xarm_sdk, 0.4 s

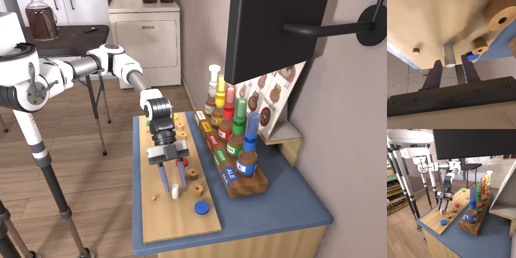R 644 -112 52, 23 -60 -77, 94 35 1, 39. Base. Camera 674 -652 606, 3 83 -56, 100 -3 1
arm.set_servo_cartesian([643.6, -112.1, 52.1, 179.6, 39.7, 110.1])
arm.set_gripper_position(305)
base.move(0.0, 0.0, 0.0)

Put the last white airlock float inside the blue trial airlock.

arm.set_servo_cartesian([643.5, -112.1, 52.3, 179.6, 39.7, 110.2])
arm.set_gripper_position(134)
